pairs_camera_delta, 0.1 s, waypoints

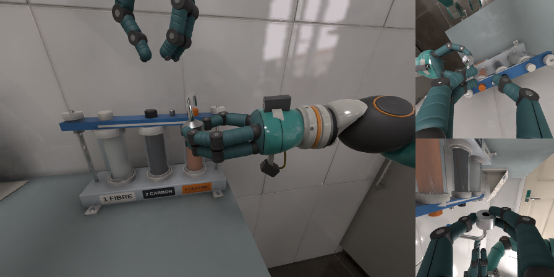R -20 -11 237, -98 3 20, -16 50 -85, 21, tips 0 -20 144, 12 15 145, -12 22 145. L -71 -127 208, 0 92 39, -94 -13 30, 25, tips 0 22 146, 12 -21 147, -12 -20 146. Base. Camera 1074, 0 -92 -39

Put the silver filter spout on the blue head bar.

R: position x=-18 y=+3 z=+4 rotation rx=-0.2 ry=-0.7 rz=+6.2 grip=-15 thumb thumb_x=+0 thumb_y=+27 thumb_z=-13 index index_x=+0 index_y=-13 index_z=-5 middle middle_x=+0 middle_y=-31 middle_z=-16 | L: position x=+14 y=+10 z=+10 rotation rx=+0.3 ry=-7.7 rz=-3.6 grip=-1 thumb thumb_x=+0 thumb_y=-1 thumb_z=+0 index index_x=+0 index_y=+0 index_z=+0 middle middle_x=+0 middle_y=+1 middle_z=+0 | base forward=+0 left=+0 turn_left=+0.0
